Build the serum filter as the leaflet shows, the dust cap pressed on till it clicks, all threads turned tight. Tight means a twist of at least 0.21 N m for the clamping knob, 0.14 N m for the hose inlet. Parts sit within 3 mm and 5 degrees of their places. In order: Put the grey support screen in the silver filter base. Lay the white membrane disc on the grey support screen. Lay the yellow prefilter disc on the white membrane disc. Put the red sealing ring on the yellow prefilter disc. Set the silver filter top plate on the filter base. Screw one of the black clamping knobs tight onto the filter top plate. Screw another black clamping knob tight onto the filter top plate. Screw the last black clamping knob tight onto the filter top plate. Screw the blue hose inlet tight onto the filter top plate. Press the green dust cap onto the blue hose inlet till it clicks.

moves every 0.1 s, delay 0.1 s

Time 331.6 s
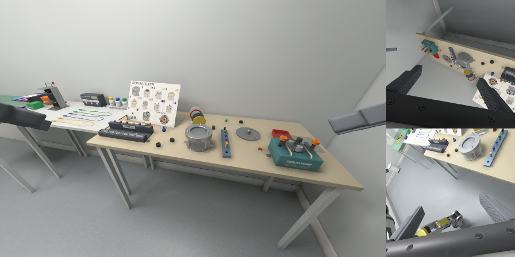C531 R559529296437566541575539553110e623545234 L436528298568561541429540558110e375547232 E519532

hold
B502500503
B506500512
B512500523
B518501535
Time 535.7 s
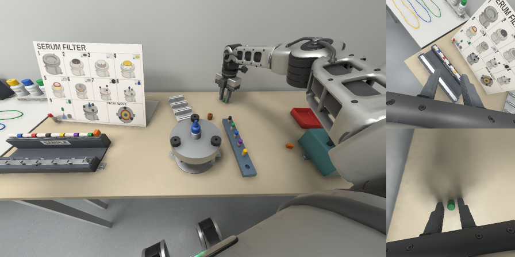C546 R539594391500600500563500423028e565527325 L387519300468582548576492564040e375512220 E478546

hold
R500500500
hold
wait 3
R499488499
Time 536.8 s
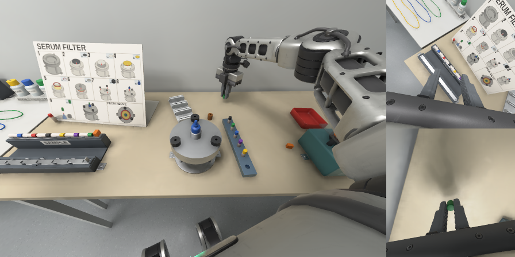C546 R538586387499600500563501423014e570521323 L387519300468582548576492564040e375512220 E478546

R482466451
R480468449
R479469448499500499500
R477471448
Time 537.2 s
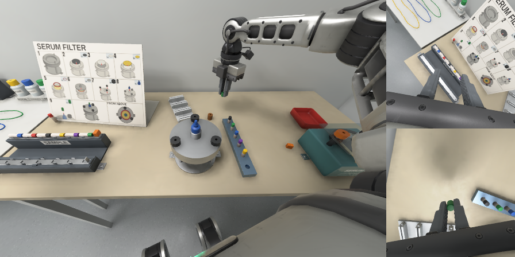C546 R530571367499600501563501423014e582511317 L387519300468582548576492564040e375512220 E478546

R476474448
R474477448
R472478447e495481495
R471478447
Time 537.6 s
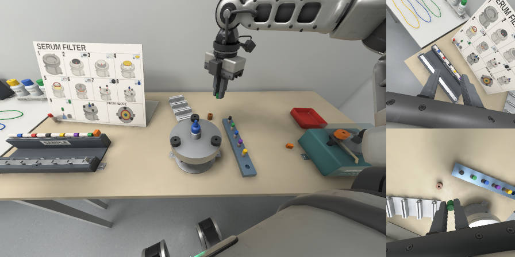C546 R520560345500600501563500423014e584505313 L387519300468582548576492564040e375512220 E478546

R471479447
R471480447
R473480450
R478484460
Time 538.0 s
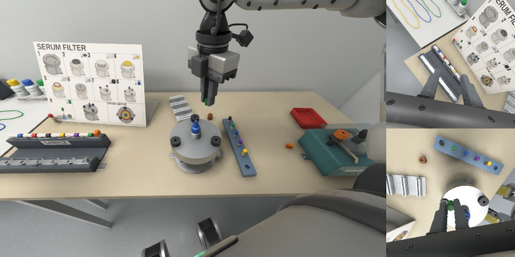C546 R508551323501600501563500423014e579496312 L387519300468582548576492564040e375512220 E478546

R485490473
R492495487
R497498496
hold
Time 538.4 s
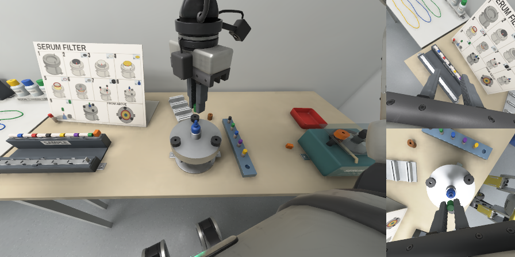C546 R501546311501600500563500423014e573491311 L387519300468582548576492564040e375512220 E478546

hold
hold
R500505500
R500511500
R500518500
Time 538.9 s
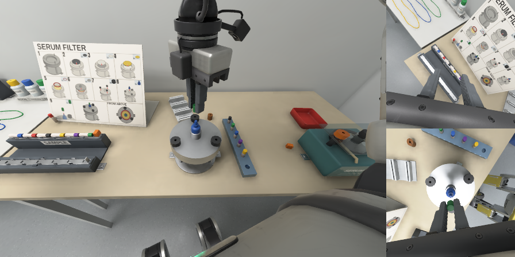C546 R501547311500600500563500423014e573491311 L387519300468582548576492564040e375512220 E478546

R500521500
R501518501
R501513500e500502501
R500511500
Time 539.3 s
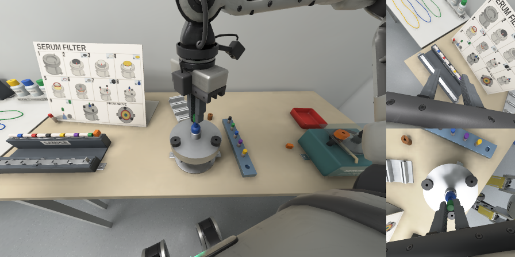C546 R501555311500600500563500423014e573494313 L387519300468582548576492564040e375512220 E478546

R500510500
R500509500
R500510500
R500512500
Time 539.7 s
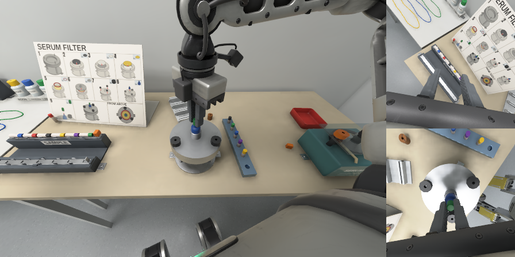C546 R501558311500600501563500423014e573494314 L387519300468582548576492564040e374512220 E478546

R500513500
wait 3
R501509500
R501506500
R501503500
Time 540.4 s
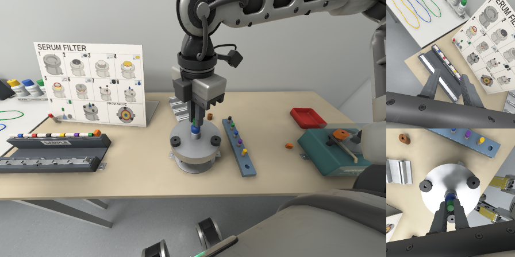C546 R501558311500600501563501423014e573494314 L387519300468582548576492564040e374512220 E478546

R501500500
R501499500
R501498500
hold
hold
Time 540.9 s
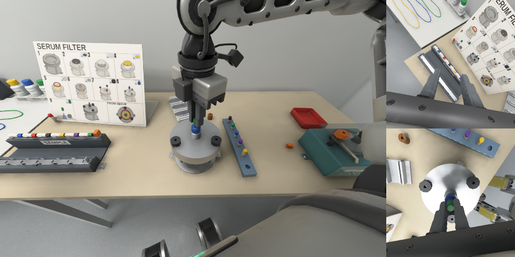C546 R501557311500600500563500423014e573494313 L387519300468582548576492564040e375512220 E478546

hold
R501499500500500500521 L500500500
R501498501
R501489501
R503478502502500500509
R514470509508500502500
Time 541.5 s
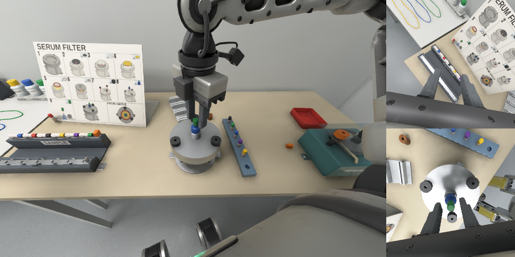C546 R501556311500600500563500423035e573494313 L387519300468582548576492564040e375512220 E478546

R527466518516500504511
R537465525521500505500
R541465528524500506511e549510472
R542465529525500506500e548517471
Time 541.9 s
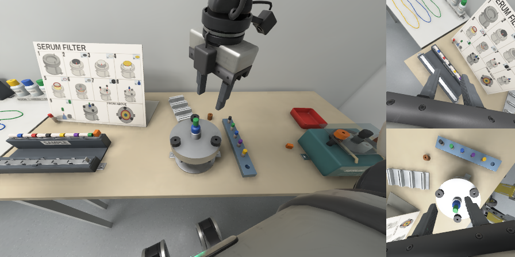C546 R512542318495598520563519425055e587493305 L387519300468582548576492564040e375512220 E478546

R541467527524500505504
R532475520518500504500
R520483513512500503500
R510491507506501501500
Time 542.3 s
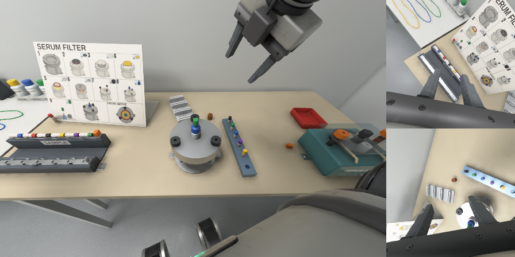C546 R528528328487585551560548436070e604502294 L387519300468582548576492564040e374512220 E478546

hold
hold
hold
hold
hold
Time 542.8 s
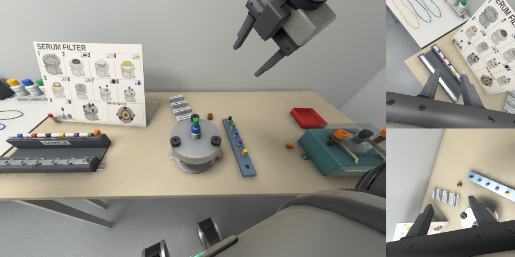C546 R531526330486582555559552438070e606504293 L387519300468582548576492564040e375512220 E478546

R499501500
hold
hold
hold
hold
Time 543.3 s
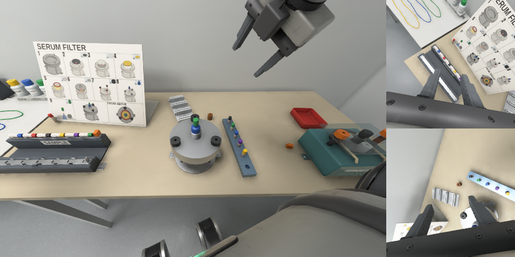C546 R531526330486582555559552438070e606504293 L387519300468582548576492564040e375512220 E478546

hold
hold
hold
hold
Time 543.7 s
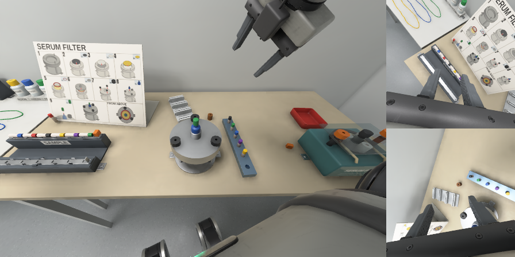C546 R531526330486582555559552438070e606504293 L387519300468582548576492564040e375512220 E478546

done
